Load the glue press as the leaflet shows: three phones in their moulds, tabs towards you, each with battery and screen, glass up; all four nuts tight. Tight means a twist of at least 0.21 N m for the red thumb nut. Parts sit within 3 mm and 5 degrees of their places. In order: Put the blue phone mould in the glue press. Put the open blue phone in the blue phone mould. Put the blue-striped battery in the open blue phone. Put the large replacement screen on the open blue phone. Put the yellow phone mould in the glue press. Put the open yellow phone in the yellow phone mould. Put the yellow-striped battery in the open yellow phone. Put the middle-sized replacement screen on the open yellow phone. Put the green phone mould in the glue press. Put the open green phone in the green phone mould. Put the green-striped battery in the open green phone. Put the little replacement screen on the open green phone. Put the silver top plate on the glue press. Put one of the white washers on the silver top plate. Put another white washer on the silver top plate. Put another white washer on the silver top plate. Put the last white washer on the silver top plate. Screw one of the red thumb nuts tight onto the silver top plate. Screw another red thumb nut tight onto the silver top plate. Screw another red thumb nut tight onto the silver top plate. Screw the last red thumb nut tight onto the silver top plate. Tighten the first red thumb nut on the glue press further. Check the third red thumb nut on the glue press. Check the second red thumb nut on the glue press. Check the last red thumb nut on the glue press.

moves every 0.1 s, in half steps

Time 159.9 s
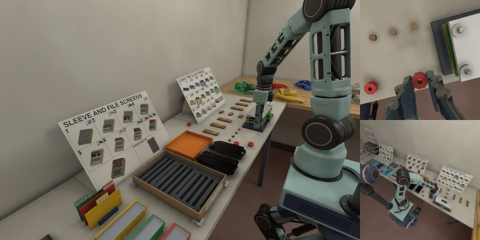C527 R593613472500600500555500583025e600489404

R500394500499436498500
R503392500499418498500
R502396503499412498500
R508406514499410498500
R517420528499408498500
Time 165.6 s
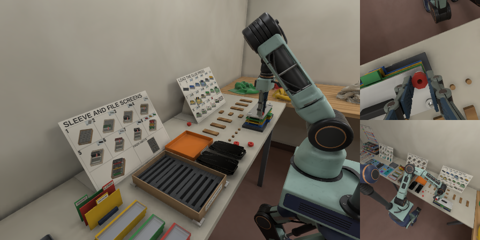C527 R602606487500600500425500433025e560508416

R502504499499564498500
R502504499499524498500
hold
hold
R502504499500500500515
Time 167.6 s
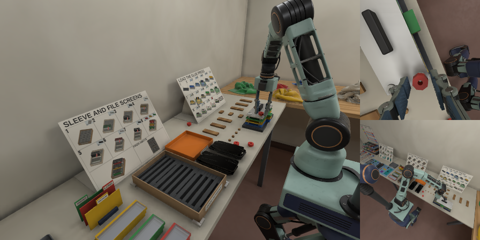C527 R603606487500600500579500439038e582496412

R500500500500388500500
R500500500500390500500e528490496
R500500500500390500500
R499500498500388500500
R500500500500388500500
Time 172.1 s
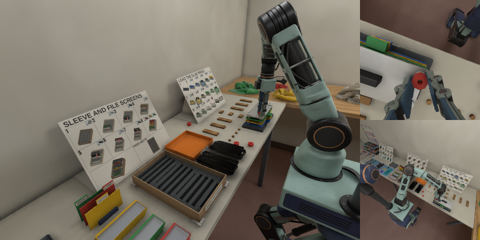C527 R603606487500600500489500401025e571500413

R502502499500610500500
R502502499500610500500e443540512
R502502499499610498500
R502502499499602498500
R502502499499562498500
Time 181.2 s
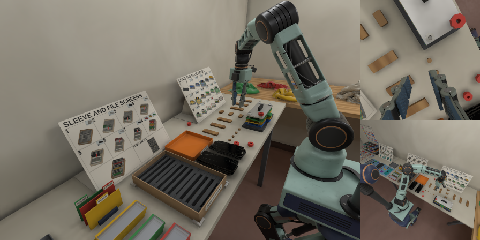C527 R570595494500600500568500427035e569500410

R440500511500410500500
R441500513501410502500
R440500511501410502500
R440500511500410500500
R440500514500408500500
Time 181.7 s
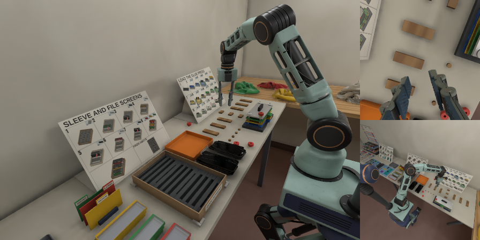C527 R554595498501600500600499505035e569502414

R439500513501410502500
R440500511501410502500e489516519
R440500511500408500500
R441502513500410500500
R441502513500410500500
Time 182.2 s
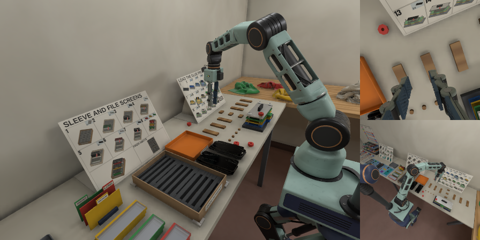C527 R538595502500600500561500579035e567506420

R440500511501408502500
R440500511501408502500
R441500513501410502500
R441500513500410500500
R440502511500410500500
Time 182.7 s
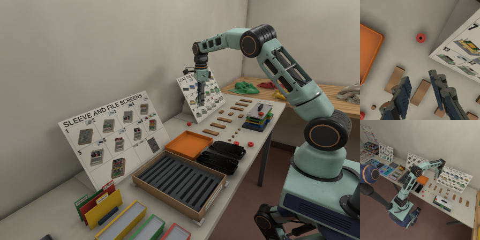C527 R521595505501600499478501598035e564513428

R440506511501410502500
R441516513501410502500
R446546512501416502500e474548528
R450576511501426502500
R467592506501450502500
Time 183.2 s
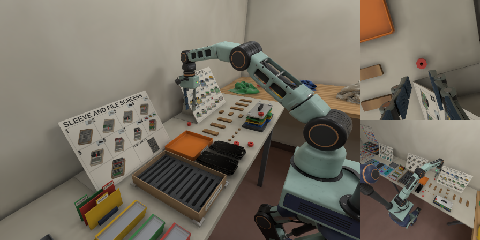C527 R506607508500600499416501555035e558526437

R484590505501474502500
R494570502501490502500
R498548501
R500520500
hold
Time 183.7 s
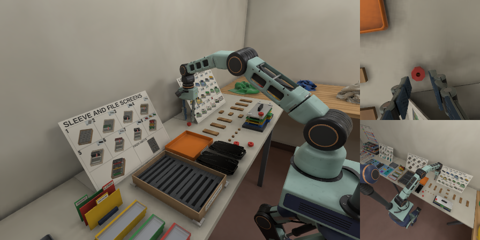C527 R505621509500600500412500548035e556532439

hold
R500500500
R500502500500502500500
R500508497500512500500
R501518494500520500500
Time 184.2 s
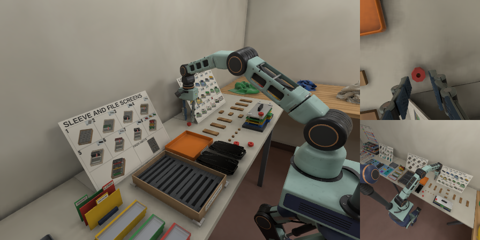C527 R505621508500600500414500552035e555532439

R501526494500520500500
R502528496500514500500
R500524497500506500500
R500518500
R500510500
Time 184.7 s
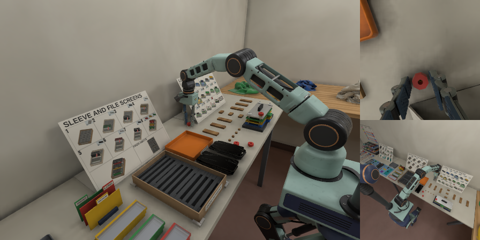C527 R505628507500600500420500560035e554533439

R500502500
hold
R498498501500500500485
R500500500
hold
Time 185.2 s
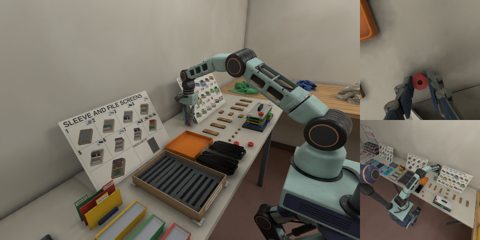C527 R505628507500600500420500560025e554533439

hold
hold
R500500500500500500493
R500500500500500500504
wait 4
R500482500
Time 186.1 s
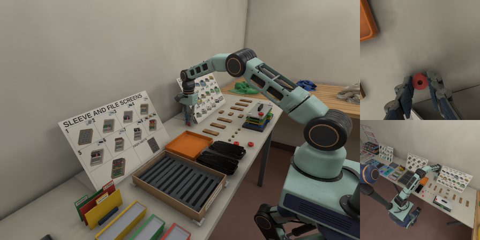C527 R505628507500600500420500560025e554533439

R500458500
R500426500
R504404502
R522398505499498498500
R547404511499494498500
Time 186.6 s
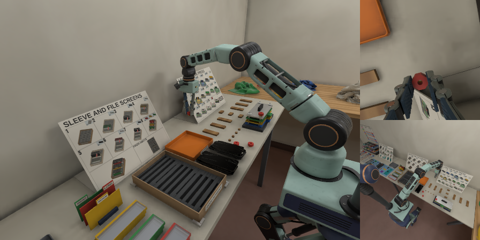C527 R507608508500600500420500560025e558526437

R580436521500494500500e539454492
R611468527500494500500
R623492530
R623498530499496498500
R623500530500494497500
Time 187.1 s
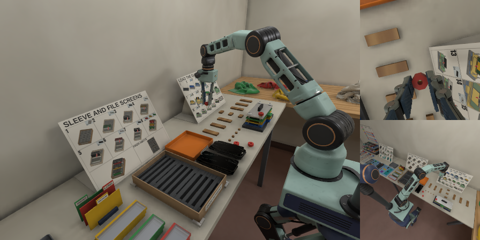C527 R536599515499600500417500556025e572514436

R626500531500494497500
R626500531500494500500
R623500530500496500500
R624500532502496499500
R623500530500494497500
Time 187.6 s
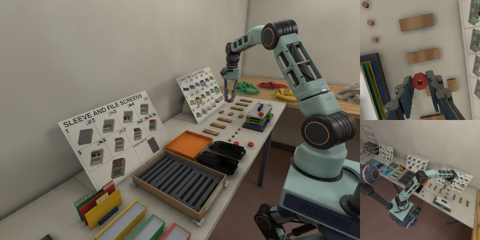C527 R570599523499600500414500551025e587509439

R626498531499494498500e540504519
R624500532500496500500e542508521
R622500532502496499500
R619500528502496499500
R600500523502496499500
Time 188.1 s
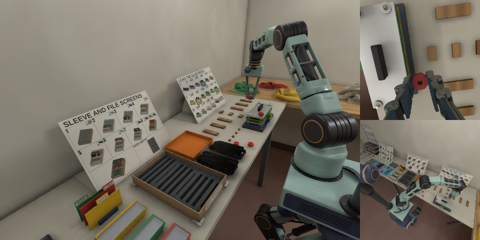C527 R604598531500600500412500547025e600512445

R582500520502496499500
R557500514
R537500509499498498500
R517500505
hold
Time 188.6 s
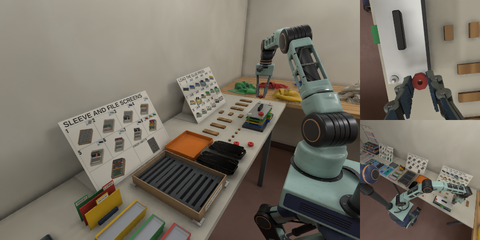C527 R619598534500600499411500545025e606515448

hold
hold
R505512509
R508524517
R508528514
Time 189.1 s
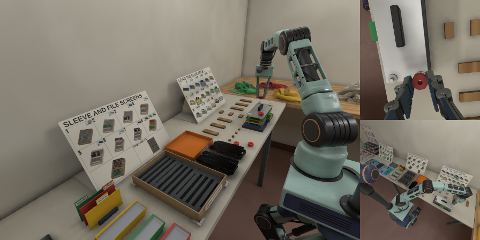C527 R619601536500600499411501545025e607518450

R504520505
R498512501503500500500
R497510500
R496508498
R499506498
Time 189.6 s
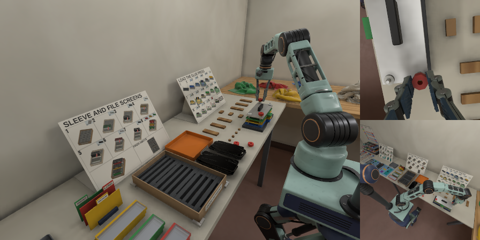C527 R620605536500600500411500545025e607518451

R500506500
R501506502
R500504500
hold
hold
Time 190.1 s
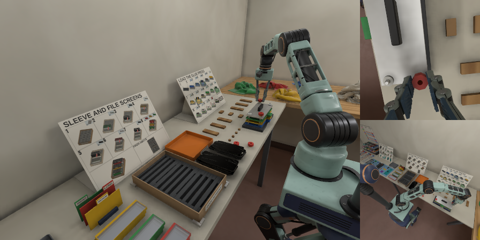C527 R620606537500600500411500545025e607518451

R500504500498548501500
R500504500498594501500
R500504500500608500500
R500504500500612500500e472508504
R500504500498614501500
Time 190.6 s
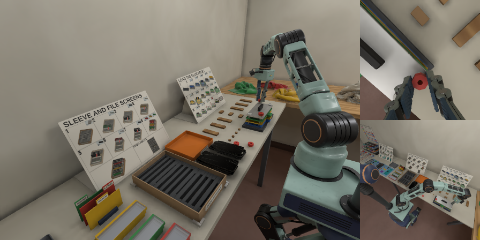C527 R620606537500600500467500594025e602520452

R500504500498614501500
R502504499500610500500
R502504499500610500500
R502504499498612501500e475514507
R502504499498612501500
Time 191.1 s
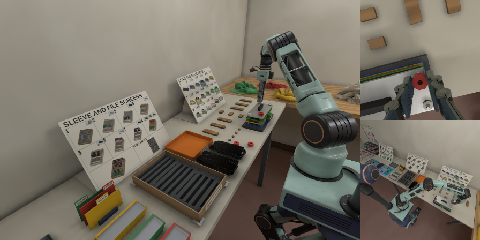C527 R620606537500600500566500575025e596522453

R502504499498612501500
R502504499498614501500
R502504499498614501500
R502504499498614501500e478518507
R500504497498614501500
